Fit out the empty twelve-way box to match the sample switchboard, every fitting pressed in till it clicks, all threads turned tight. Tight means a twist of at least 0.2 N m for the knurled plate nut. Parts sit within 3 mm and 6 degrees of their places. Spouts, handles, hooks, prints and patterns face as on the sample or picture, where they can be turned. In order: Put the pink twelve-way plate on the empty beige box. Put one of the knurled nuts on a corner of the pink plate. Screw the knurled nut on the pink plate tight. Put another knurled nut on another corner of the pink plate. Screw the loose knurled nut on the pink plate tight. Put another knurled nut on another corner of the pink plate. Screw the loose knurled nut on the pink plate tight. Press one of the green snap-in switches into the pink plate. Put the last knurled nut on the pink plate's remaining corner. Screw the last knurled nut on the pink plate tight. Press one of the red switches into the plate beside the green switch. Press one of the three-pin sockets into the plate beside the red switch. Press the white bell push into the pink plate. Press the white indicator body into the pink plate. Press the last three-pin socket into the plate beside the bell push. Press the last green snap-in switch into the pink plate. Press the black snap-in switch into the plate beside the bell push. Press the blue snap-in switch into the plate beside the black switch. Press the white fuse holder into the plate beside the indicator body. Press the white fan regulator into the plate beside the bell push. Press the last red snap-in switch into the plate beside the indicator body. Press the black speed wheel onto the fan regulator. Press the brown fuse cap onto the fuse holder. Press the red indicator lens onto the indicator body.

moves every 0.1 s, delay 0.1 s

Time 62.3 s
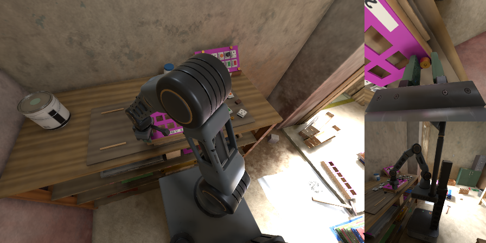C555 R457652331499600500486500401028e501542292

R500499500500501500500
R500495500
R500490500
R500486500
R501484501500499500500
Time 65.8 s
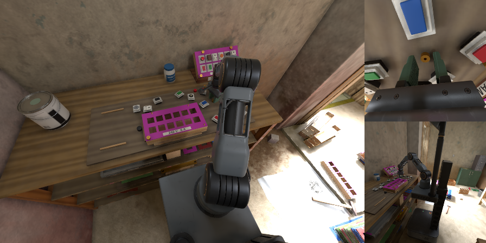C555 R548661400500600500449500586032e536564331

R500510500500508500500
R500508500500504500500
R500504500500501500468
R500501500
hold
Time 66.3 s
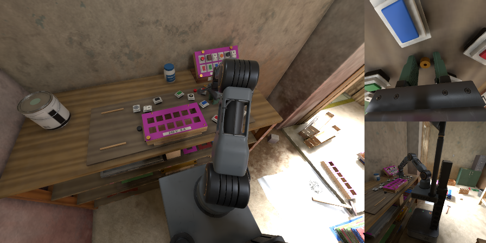C555 R548664400500600500458500591032e536566332

hold
hold
hold
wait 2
R500499500
R500494500
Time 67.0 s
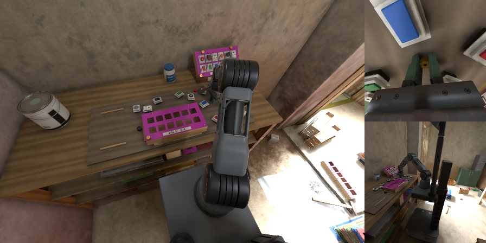C555 R548664400500600500458500591017e536566332

R499488500
R496479498500497500500
R489472495500491500500
R475467488500480500500
R461467481500470500500
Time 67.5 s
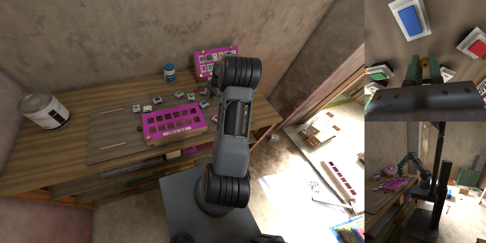C555 R545656399500600500452500588017e535561328

R449472476500461500500
R444479473500456500500
R445488473500457500500
R450495476499461500500
R463503482499470501500
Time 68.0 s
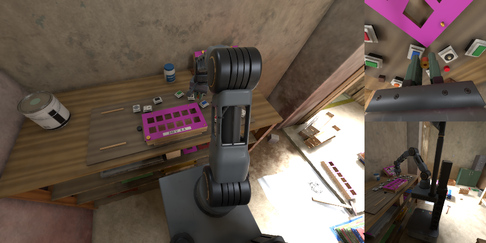C555 R519643387501600501406500535017e523549315

R476507489500481501500
R489507495500491501500
R497505499
R500503500
hold
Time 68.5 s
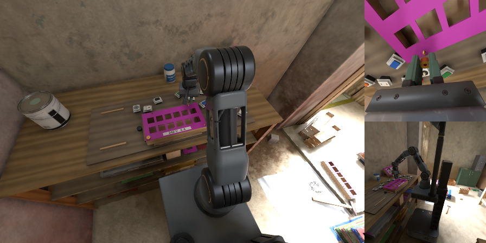C555 R507645382499600501400499503017e519548313

hold
R501504500
R502508499
R502509499
R501508500
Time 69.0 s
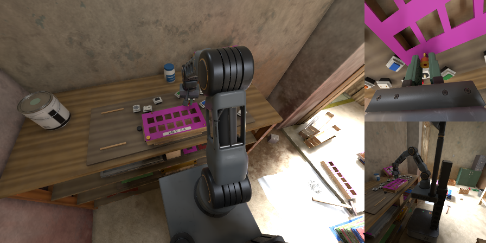C555 R507647382499600500400499504017e519548314

R500507501
R500507500
R500507500
R500506500
R500504500
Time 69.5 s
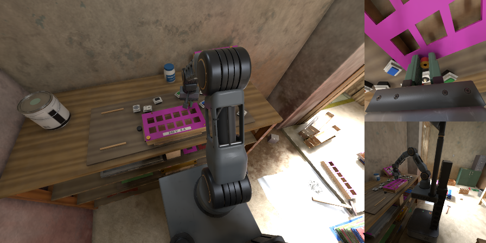C555 R508651382500600500400500504017e519550316

hold
hold
R500503500500523500500
R500503500500546500500
R500503500500555500500
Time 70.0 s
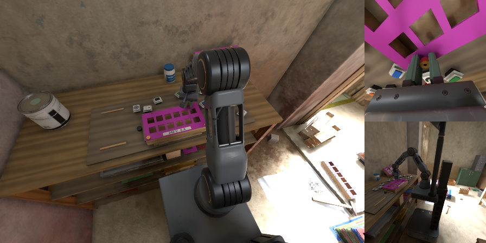C555 R508651382500600501404500527017e519550316

R500503500500556500500
R500502500500556500500
R500502500500557500500
R500502500499557500500
R500502500499556500500
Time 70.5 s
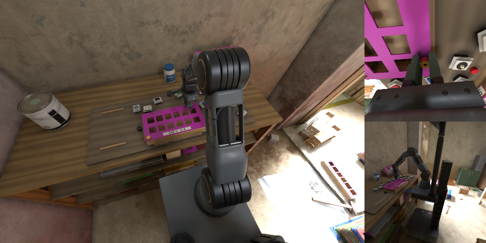C555 R508651382501600501475499597017e519550316

R500502500500556500500
R500502500499556500500
R500502500499556500500
R500502500500557500500
R500502500499556501500
